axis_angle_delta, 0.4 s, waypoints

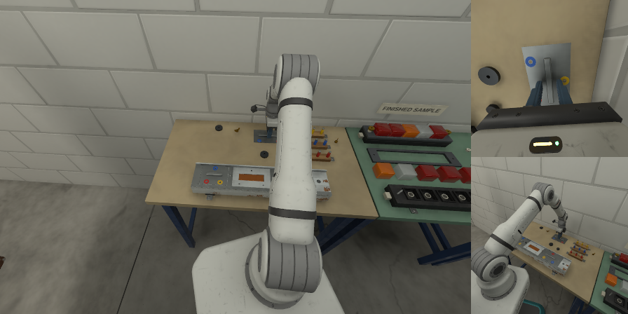R 651 -226 24, 0 0 -100, 95 -31 0, 28. Base. Head -15 52. Camera -3 130 747, 60 -17 -78, -27 -96 0

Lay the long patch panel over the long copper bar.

position: 0.0 0.0 -0.7; rotation: -0.03 0.01 -1.00 0.2
base: 0.0 0.0 0.0
head: 0.1 0.0
